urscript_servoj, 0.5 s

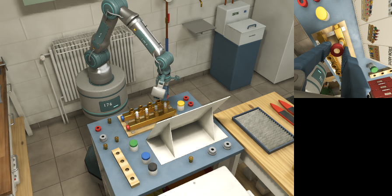R joints -28 25 107 0 48 157, 482 242 1031, 0 0 -100, 79 -62 0, 34. Torso joints 226. Base. Camera 1512 -313 1973, -72 31 -63, 43 90 -5
servoj([-0.4941, 0.4354, 1.8744, -0.0022, 0.8330, 2.7317])
rq_move(159)
set_torso([0.226])
set_base([0.000, 0.000, 0.0000])

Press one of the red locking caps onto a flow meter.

servoj([-0.4758, 0.4668, 1.8676, -0.0025, 0.8093, 2.7311])
rq_move(188)
set_base([0.000, 0.000, -0.0002])
